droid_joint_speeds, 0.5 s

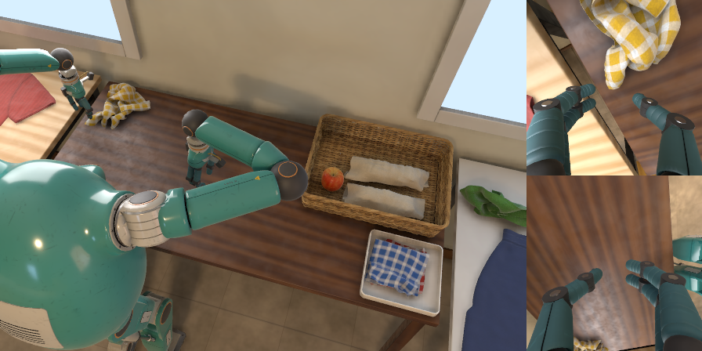R joints 75 80 -60 135 91 -87 -93, 334 -237 939, 0 0 -100, -97 25 0, 32, tips 0 -26 146, 12 24 146, -12 24 147. L joints 94 61 -103 75 -75 63 -87, 551 320 836, 0 0 -100, -45 -89 0, 52, tips 0 35 145, 12 -34 146, -12 -34 147. Torso joints 468. Base. Camera -381 -610 2050, 56 15 -81, 28 -96 2

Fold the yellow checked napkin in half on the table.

[0.00, 0.00, 0.00, 0.00, 0.00, 0.00, 0.00, 0.74, 0.000, 0.000, 0.000, 0.000, 0.000, 0.000, 0.000, 0.000, 0.000, -0.15, -0.12, 0.00, -0.11, -0.05, -0.12, 0.00, 0.60, 0.000, 0.005, 0.001, 0.000, 0.000, 0.000, 0.000, -0.002, 0.000, 0.000, 0.000, 0.000, 0.000]
